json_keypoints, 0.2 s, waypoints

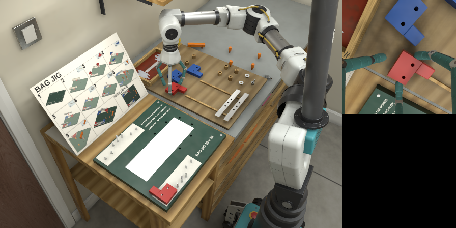R 623 -193 37, 0 0 -100, -100 3 0, 63, tips 0 -34 199, 34 20 201, -35 20 200. Base. Camera 56 705 1004, 36 -57 -73, -85 -53 -1
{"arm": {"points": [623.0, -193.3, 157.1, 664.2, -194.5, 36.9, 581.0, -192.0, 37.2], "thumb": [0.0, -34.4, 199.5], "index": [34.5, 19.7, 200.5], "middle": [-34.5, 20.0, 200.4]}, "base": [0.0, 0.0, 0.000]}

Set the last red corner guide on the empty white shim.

{"arm": {"points": [619.4, -193.1, 178.8, 652.7, -194.0, 58.6, 584.9, -192.2, 58.9], "thumb": [0.0, -34.2, 199.2], "index": [25.1, 18.6, 199.4], "middle": [-25.0, 18.4, 199.4]}, "base": [0.0, -0.2, 0.000]}
